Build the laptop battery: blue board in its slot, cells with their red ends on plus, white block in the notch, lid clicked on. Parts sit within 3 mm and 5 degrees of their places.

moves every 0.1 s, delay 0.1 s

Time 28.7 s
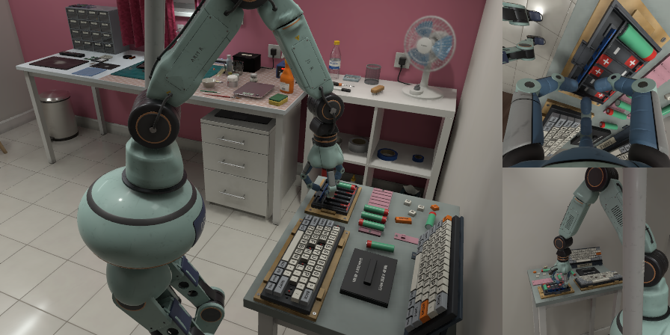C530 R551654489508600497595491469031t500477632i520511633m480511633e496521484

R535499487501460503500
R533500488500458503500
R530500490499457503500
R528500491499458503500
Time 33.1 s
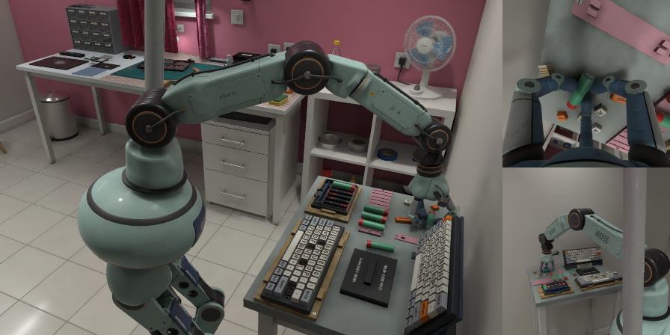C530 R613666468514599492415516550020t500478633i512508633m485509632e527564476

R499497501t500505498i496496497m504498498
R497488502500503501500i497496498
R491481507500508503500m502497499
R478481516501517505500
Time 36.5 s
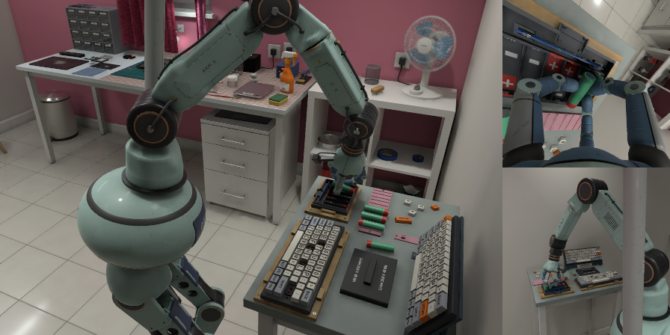C530 R562659503497595531546474585017t500479633i510508632m488509631e508532482

R500499500t500499500i501501500m499501500
R500498500498500499500t500497500i503502500m497502500
R499498500496500499500t500495500i505503500m495503500
R498498498490499499500t500497500i510504501m493503501
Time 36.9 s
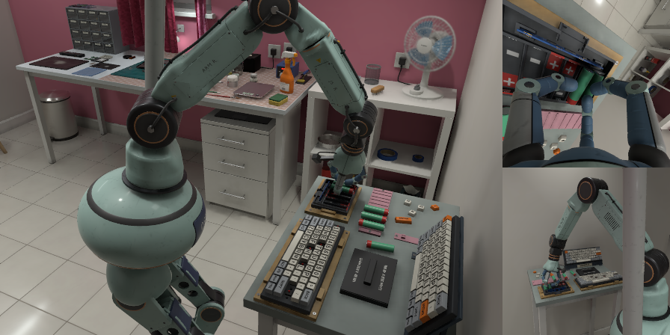C530 R562658503498596528546476586023t500476633i512510632m485510631e507531482

R498497495484499499500t500499500m494502501
R499497492481499499500t500501500
R499499490482499498500i503500500
R500502493489499499500
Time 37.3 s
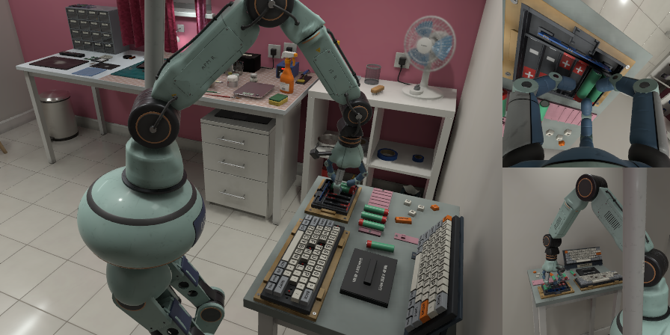C530 R562658499500600504544497590032t500475633i520513633m480512632e505529488

R500504498496500500500
R501506500
R500507500
R500508500
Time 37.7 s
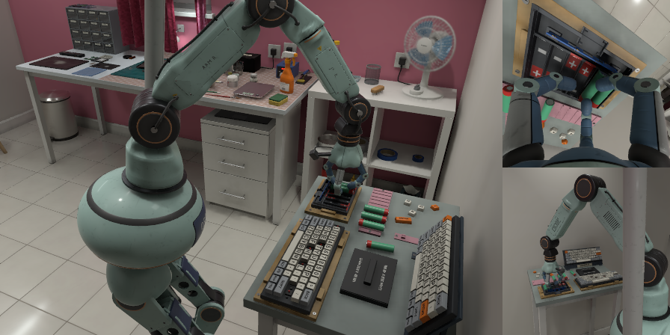C530 R562659498500600500544500590032t500475633i521511631m480512631e506530489

R500508500m499500502
Ri501502502
Ri501502503m498501503
Ri501503503
Ri501503504m497502504
R499505499i502504504
R501497494500500500500m496502505
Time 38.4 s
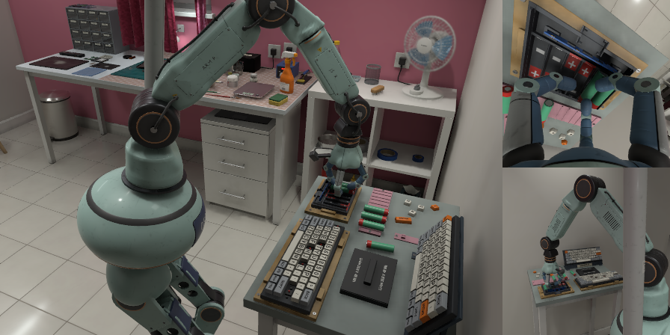C530 R562659499500600500544499590031t500475633i520511631m480512631e506530489

R503490487i502504504
R507489475502500499500i501501502m498500502
R511492463505500498500i499499499m501499498
R513497456506499498500i499498498
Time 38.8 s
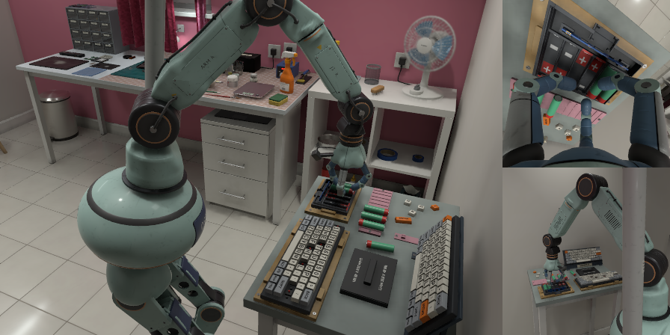C530 R564656491502600503544497590036t500475633i522515635m477513635e505529482

R513500456506499497500i499498498
R513501456505500497500m501500499
R512501459504500498500
R509503467503500498500
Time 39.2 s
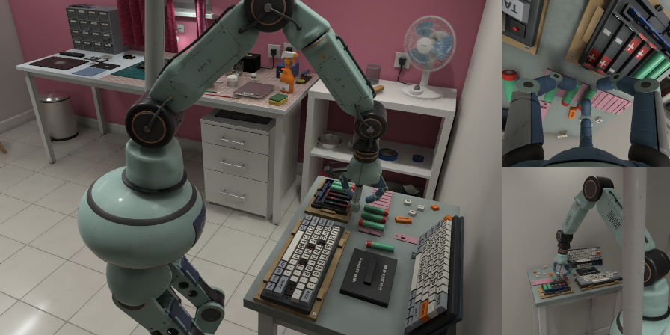C530 R570656471505599511543488590033t500475633i521513633m479512633e507531471

R507504476502500499500
R504503488
hold
R500500500
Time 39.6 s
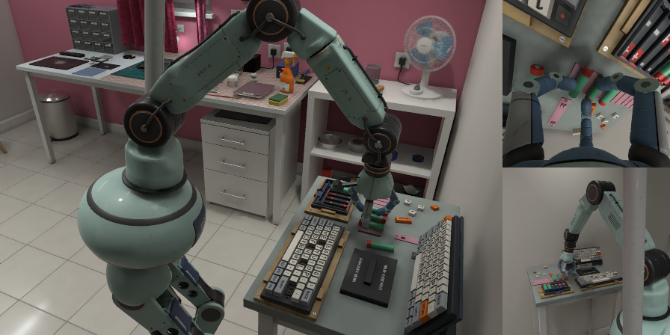C530 R573657463506599514542485589033t500475633i521513633m479512633e508534468

hold
R500501500
R502509502
R503516503
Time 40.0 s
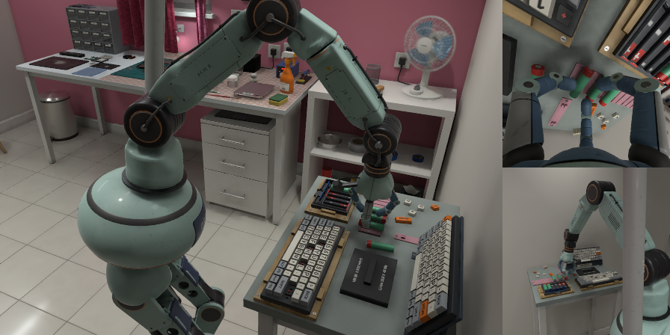C530 R573657463506599514542485589033t500475633i521513633m479512633e509534468

R502516503
R501511502
R500505501500500499500
R500502500
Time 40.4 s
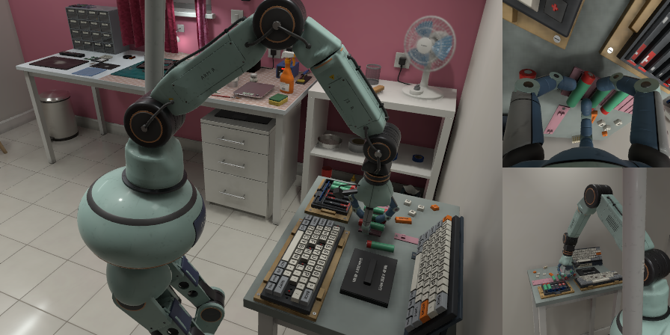C530 R574663464506599514542485589033t500475633i521513633m479512633e511537468

hold
hold
Rt500505500i495497500m504497500
hold
Rm504497500
